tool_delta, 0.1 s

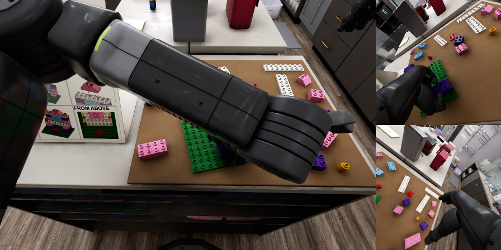R 299 163 302, 0 100 0, 3 0 100, 96, tips 15 -12 123, 21 106 124, 4 106 125, -13 107 122, -28 104 102. L 93 355 206, 3 100 -1, 21 -2 -98, 16, tips 17 -25 107, 17 -67 108, 6 -45 63, -10 -43 56, -22 -42 51. Base. Head 2 42. Camera 388, -1 80 60, 100 1 0

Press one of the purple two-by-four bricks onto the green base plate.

R499500500500500500500 L499500510500500500485t502475487i504523486m500500501r500500501l500500500 B500500500 E500500
